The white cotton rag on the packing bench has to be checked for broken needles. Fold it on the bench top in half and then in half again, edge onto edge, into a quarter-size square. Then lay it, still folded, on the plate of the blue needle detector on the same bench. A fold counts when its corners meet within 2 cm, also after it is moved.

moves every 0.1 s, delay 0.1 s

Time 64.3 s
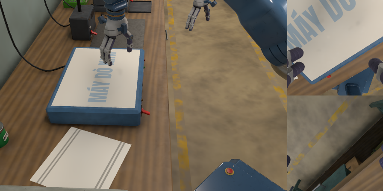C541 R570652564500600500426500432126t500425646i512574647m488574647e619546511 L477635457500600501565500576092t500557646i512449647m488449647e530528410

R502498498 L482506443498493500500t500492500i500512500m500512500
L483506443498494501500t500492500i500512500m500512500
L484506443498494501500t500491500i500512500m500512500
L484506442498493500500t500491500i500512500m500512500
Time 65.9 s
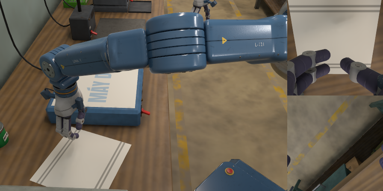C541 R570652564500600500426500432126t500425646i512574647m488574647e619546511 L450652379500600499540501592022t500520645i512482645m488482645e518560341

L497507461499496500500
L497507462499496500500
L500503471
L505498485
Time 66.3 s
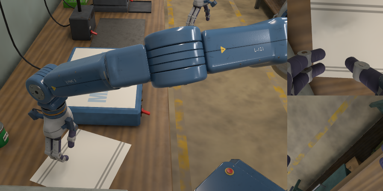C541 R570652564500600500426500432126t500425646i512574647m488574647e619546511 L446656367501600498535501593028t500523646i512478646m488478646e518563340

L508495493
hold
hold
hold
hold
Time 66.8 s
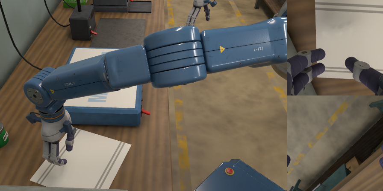C541 R571652564500600500426500432126t500425646i512574647m488574647e619546511 L445656366501600498536502593028t500523646i512478646m488478646e518563340

L510494494
hold
hold
hold
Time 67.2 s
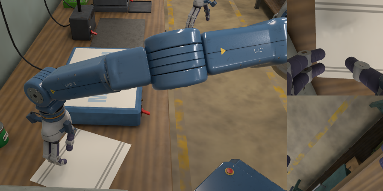C541 R570652564500600500426500432126t500425646i512574647m488574647e619546511 L446656366500600498536502593028t500523646i512478646m488478646e518564339

L507510488
L504524483
L502532481500500501500
L501531484
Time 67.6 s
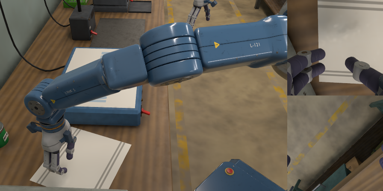C541 R571652564500600500426500432126t500425646i512574647m488574647e619546511 L445664362501600498536501593028t500523646i512478646m488478646e516564343

L502529485
L503525488
L504520492
L505516495
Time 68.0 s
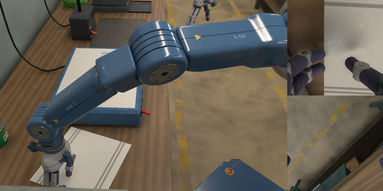C541 R570652564500600500426500432126t500425646i512574647m488574647e619546511 L443678357500600498536502593028t500523646i512478646m488478646e511569353

L505510497
L505506497
L505501498
hold
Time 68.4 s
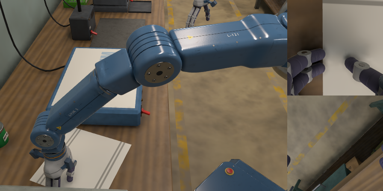C541 R571652564500600500426500432126t500425646i512574647m488574647e619546511 L443683357500600499536501593027t500522645i512478646m488478646e509574359

hold
Lt500502501
Lt500503501
hold
L504498496t500497501i500504500m500505500
hold
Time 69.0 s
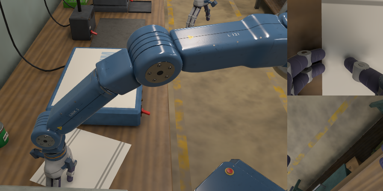C541 R571652564500600500426500432126t500425646i512574647m488574647e619546511 L443683358500600499536501593027t500522645i512478646m488478646e509574359

Lt500496500i500505500
Lt500496500i500505500m500505500
L505498495t500496500i500505500m500505500
Li500505500
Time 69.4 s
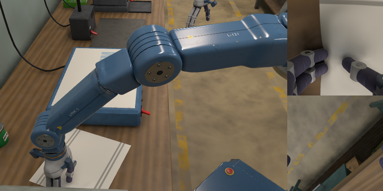C541 R571652564500600500426500432126t500425646i512574647m488574647e619546511 L443683358500600499536501593017t500517645i512483646m488484646e509574359

Lt500497500i500505500m500505500
Lt500497501i500504500m500504500
Lt500497501i500504500m500504500
Lt500497501i500504500m500504500
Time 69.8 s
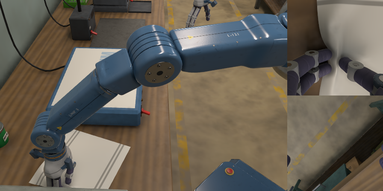C541 R571652564500600500426500432126t500425646i512574647m488574647e619546511 L443683357500600499536501593007t500513645i512489646m488489646e509574359

Lt500496500i500504500m500504500
Lt500496500i500505500m500504500
Li500505500m500504500
Lt500497501m500504500
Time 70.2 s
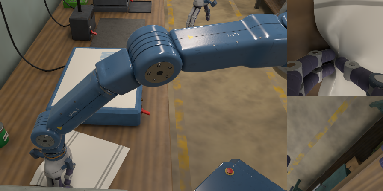C541 R571652564500600500426500432126t500425646i512574647m488574647e619546511 L443683357500600499536501593000t500508645i512493646m488493646e509574359

Lt500497501i500504500m500504500
Lt500496501i500505500m500505500
Lt500499500i500502500m500501500
Lt500495498i500505498m500505498
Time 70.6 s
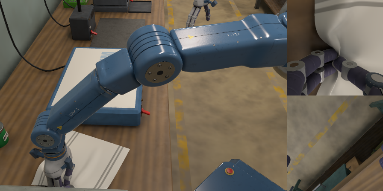C541 R571652564500600500426500432126t500425646i512574647m488574647e619546511 L443683357499600499536501593000t500506646i512494648m488495648e509574358

Lt500494497i500506497m500506497
hold
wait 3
L506495495496499501500
L506491496493499502500
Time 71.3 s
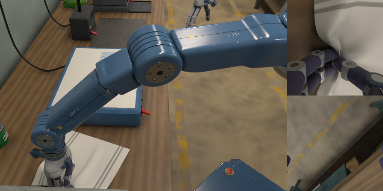C541 R571652564500600500426500432126t500425646i512574647m488574647e619546511 L443683357499600497536503593000t500506646i512495647m488495647e509573358

L507486498489499504500i500506498
L508482500486500505500
L509479502483500506500
L509480503483499506500
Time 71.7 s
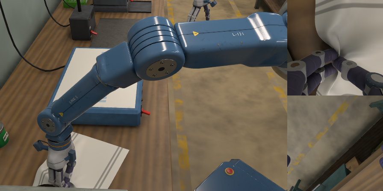C541 R570652564500600500426500432126t500425646i512574647m488574647e619546511 L444679358494598482535519592000t500506646i512495647m488495647e510568356

L508482504483499507500
L508483505482500507500
L508484506482500506500
L508485507482499506500
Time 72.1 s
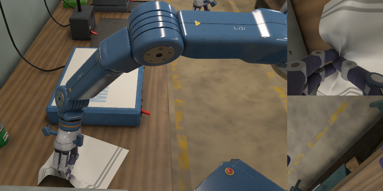C541 R570652564500600500426500432126t500425646i512574647m488574647e619546511 L445673361484589458532545584000t500506646i512495648m488495647e510562359

L509486508482499507500
L509487509482500507500
L508489510483500506500
L508491510483499506500
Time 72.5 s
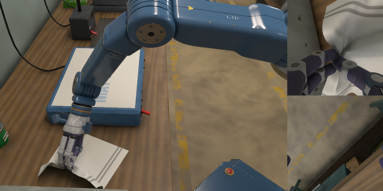C541 R570652564500600500426500432126t500425646i512574647m488574647e619546511 L447667367475572435526569567000t500506646i512495648m488495647e508560378

L509492512483499506500
L509492515484500506500
L510493518490500504500
L510494517
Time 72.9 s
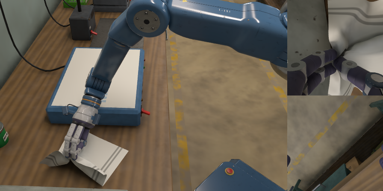C541 R570652564500600500426500432126t500425646i512574647m488574647e619546511 L449665373470556423520583552000t500506646i512495648m488495647e509563392

L507495509
hold
hold
hold
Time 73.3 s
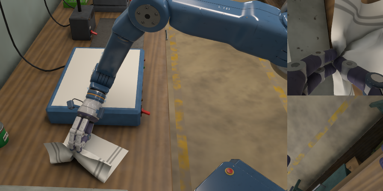C541 R571652564500600500426500432126t500425646i512574647m488574647e619546511 L451664378470555422520584551000t500506646i512495648m488495647e510563398

hold
hold
hold
L501497496
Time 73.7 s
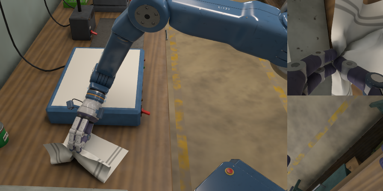C541 R570652564500600500426500432126t500425646i512574647m488574647e619546511 L451664378470555422520584551000t500506646i512495648m488495647e510563398

hold
hold
hold
hold
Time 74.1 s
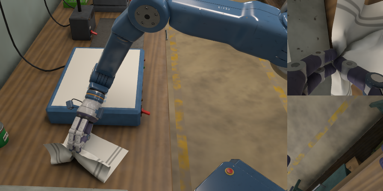C541 R570652564500600500426500432126t500425646i512574647m488574647e619546511 L451664378470555422520584551000t500506646i512495648m488495647e510563398

hold
hold
hold
hold
L505496503498500501500
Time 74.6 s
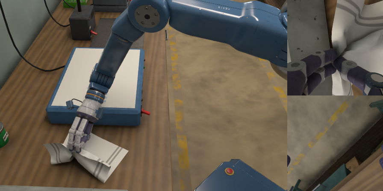C541 R570652564500600500426500432126t500425646i512574647m488574647e619546511 L451664378470555422520584551000t500506646i512495648m488495647e510563398

L508496510496500502500
L510497515496500502500
L510499517497499501500
L511501517
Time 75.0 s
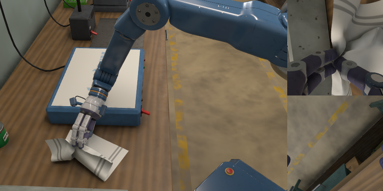C541 R570652564500600500426500432126t500425646i512574647m488574647e619546511 L453664382469551420518586548000t500506646i512495648m488495647e511564403

L510503515501500500500
L508503511503500499500
L506503508504500499500
L504501503503500499500
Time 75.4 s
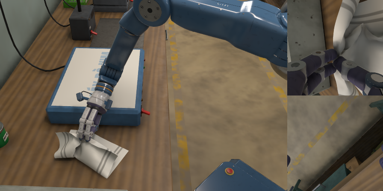C541 R570652564500600500426500432126t500425646i512574647m488574647e619546511 L456666390470552420518585549000t500506646i512495648m488495647e513565410

L502499499
hold
hold
hold
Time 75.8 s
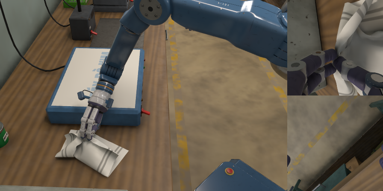C541 R570652564500600500426500432126t500425646i512574647m488574647e619546511 L457666391470555422519584551000t500506646i512495648m488495647e514565410

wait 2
L505499502501500500500
L508500507503500499500
L509501509505500498500
L508502507506500498500
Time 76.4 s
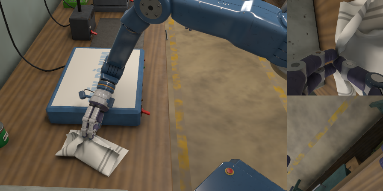C541 R570652564500600500426500432126t500425646i512574647m488574647e619546511 L459667394471557424521582554000t500506646i512495648m488495647e514563411

L507503505506500498500
L505502502505499499500
L503501500
L502499498501500500500
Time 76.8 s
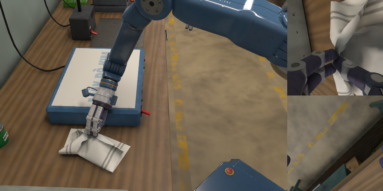C541 R571652564500600500426500432126t500425646i512574647m488574647e619546511 L461669397472564428522577560000t500506646i512495648m488495647e514561411

hold
hold
hold
hold
hold
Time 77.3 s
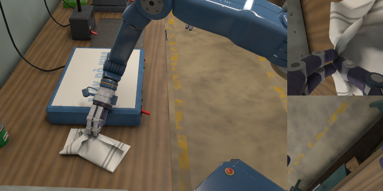C541 R570652564500600500426500432126t500425646i512574647m488574647e619546511 L461669397472565429523576561000t500506646i512495648m488495647e514561411

L501493497495500502500
L501488496490500504500
L502486497488500504500
L502486497489499504500
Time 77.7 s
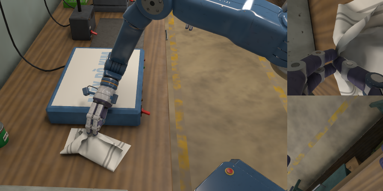C541 R570652564500600500426500432126t500425646i512574647m488574647e619546511 L461666397470557424520582554000t500506646i512495648m488495647e515562413

L501490497493500503500
hold
hold
hold
